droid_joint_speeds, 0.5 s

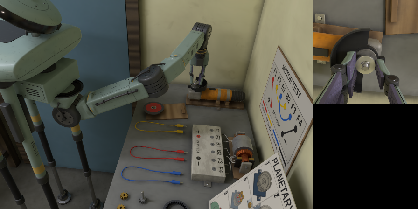R joints -11 113 -87 64 -70 102 -31, 651 431 976, 0 0 -100, -95 -32 0, 30. Torso joints 579. Base. Camera 814 -666 1633, -26 76 -60, 95 32 1

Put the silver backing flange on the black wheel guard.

[0.01, -0.02, -0.01, 0.04, -0.01, -0.03, 0.02, 0.84, 0.000, 0.000, 0.000, 0.000]
